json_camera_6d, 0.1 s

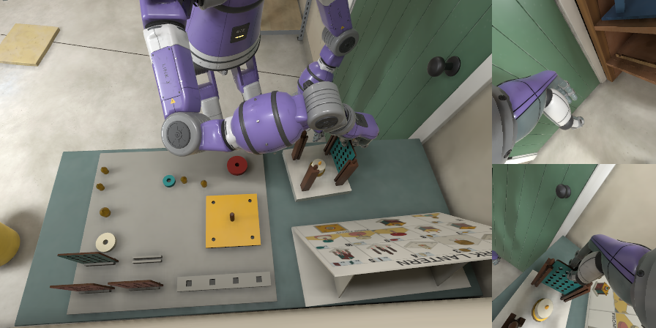R 258 -55 705, 8 44 89, 98 -20 1, 0, tips 16 39 124, 24 52 126, 7 53 126, -10 43 56. L 295 -125 1317, -10 44 89, -96 -26 2, 40, tips 15 -19 124, 21 -74 125, 4 -74 125, -12 -75 122. Base. Camera 1572, 2 -46 -89
{"right": {"position": [0.258, -0.055, 0.705], "rotation": [-0.178, -0.877, 0.446, 0.981, -0.196, 0.007], "gripper": 0.000, "thumb": [0.016, 0.039, 0.124], "index": [0.024, 0.052, 0.126], "middle": [0.007, 0.053, 0.126], "ring": [-0.010, 0.043, 0.056]}, "left": {"position": [0.295, -0.125, 1.317], "rotation": [-0.244, 0.857, -0.453, -0.964, -0.264, 0.019], "gripper": 0.040, "thumb": [0.015, -0.019, 0.124], "index": [0.021, -0.074, 0.125], "middle": [0.004, -0.074, 0.125], "ring": [-0.012, -0.075, 0.122]}, "base": [0.000, 0.000, 0.000]}

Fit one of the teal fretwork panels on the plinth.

{"right": {"position": [0.258, -0.047, 0.719], "rotation": [-0.178, -0.877, 0.447, 0.980, -0.196, 0.006], "gripper": 0.000, "thumb": [0.019, 0.059, 0.116], "index": [0.021, 0.042, 0.121], "middle": [0.006, 0.043, 0.121], "ring": [-0.010, 0.043, 0.056]}, "left": {"position": [0.295, -0.125, 1.317], "rotation": [-0.244, 0.857, -0.453, -0.964, -0.264, 0.020], "gripper": 0.040, "thumb": [0.015, -0.019, 0.124], "index": [0.021, -0.074, 0.125], "middle": [0.004, -0.075, 0.125], "ring": [-0.012, -0.075, 0.122]}, "base": [0.000, 0.000, 0.000]}
